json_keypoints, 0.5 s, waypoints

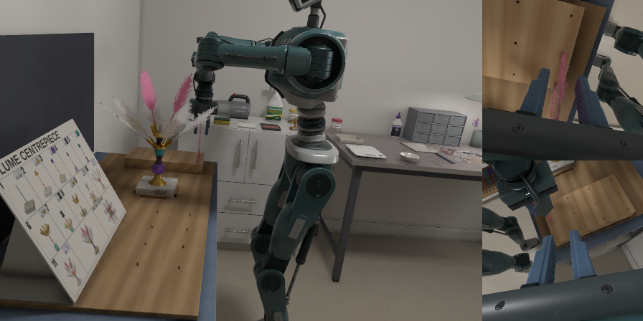R 403 -288 344, 14 67 -73, 98 -20 0, 18. L 375 -123 163, 0 0 -100, -100 1 0, 32. Base. Camera 318 1445 548, -7 -95 -30, -99 4 11
{"right": {"points": [386.3, -368.3, 431.6, 384.2, -283.7, 344.4, 421.4, -291.5, 344.3]}, "left": {"points": [375.1, -122.5, 283.1, 349.1, -122.4, 163.1, 401.2, -122.9, 163.1]}, "base": [0.0, 0.0, 0.000]}

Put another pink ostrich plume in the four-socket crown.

{"left": {"points": [374.9, -122.4, 283.0, 365.0, -122.5, 163.0, 385.1, -122.7, 163.0]}}
